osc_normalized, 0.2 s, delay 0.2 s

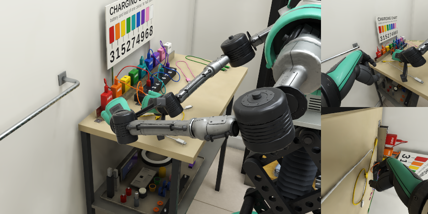R 487 13 34, 1 -81 -59, 100 2 0, 12, tips 15 28 124, 15 67 126, 6 43 74, -10 40 66, -22 39 59. L 455 297 163, 6 -62 -78, -79 45 -42, 15, tips 15 -26 124, 15 -68 125, 6 -43 74, -10 -40 66, -21 -39 59. Base. Camera 15 1126 744, 33 -80 -50, -91 -40 4

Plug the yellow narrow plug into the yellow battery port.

[0.000, 0.004, -0.042, 0.000, 0.000, 0.000, 0.84, 0.001, -0.002, 0.004, 0.001, -0.002, 0.007, -0.003, 0.000, 0.002, 0.000, 0.000, -0.001, 0.002, -0.001, 0.007, 0.000, 0.000, 0.000, 0.000, 0.000, 0.000, 0.69, 0.000, 0.000, 0.000, 0.000, 0.000, 0.000, 0.000, 0.000, 0.000, 0.000, 0.000, 0.000, 0.000, 0.000, 0.000, 0.000, 0.000, 0.000]
